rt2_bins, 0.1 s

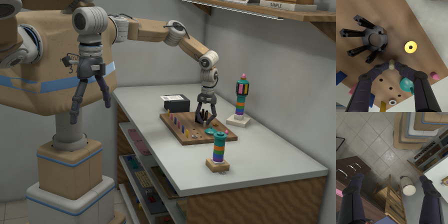R 313 -264 354, 0 0 -100, 0 100 0, 126, tips 0 -74 146, 0 74 147. L 330 594 47, 0 0 -100, 100 9 0, 9, tips 0 13 146, 0 -13 147. Base. Camera 907 -1039 701, -41 85 -34, 89 44 5

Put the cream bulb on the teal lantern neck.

0 128 128 128 128 128 128 0 128 128 128 128 128 128 128 128 128 128 128 128 255 128 121 120 128 135 116 128 128 128
